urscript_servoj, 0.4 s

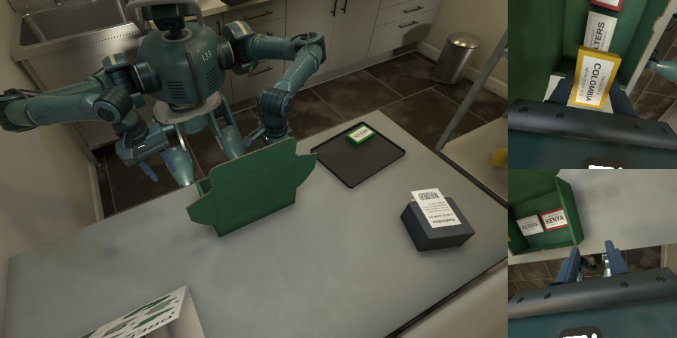R joints 121 53 -100 105 -70 86 55, 454 -206 982, 17 17 -97, -2 -98 -18, 41. L joints 107 20 -97 75 -74 94 -37, 526 86 925, 0 0 -100, -100 2 0, 55. Torso joints 247. Base. Camera 999 -190 1542, -59 26 -76, 46 89 -5
servoj([2.1170, 0.9211, -1.7406, 1.8367, -1.2190, 1.5006, 0.9513]) # right
rq_move(159) # right
servoj([1.8723, 0.3533, -1.6873, 1.3086, -1.2969, 1.6327, -0.6459]) # left
rq_move(128) # left
set_torso([0.247])
set_base([0.000, 0.000, 0.0000])

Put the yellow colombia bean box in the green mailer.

servoj([1.7781, 0.2399, -1.7245, 1.2779, -1.3490, 1.5259, -0.5764]) # left
rq_move(133) # left
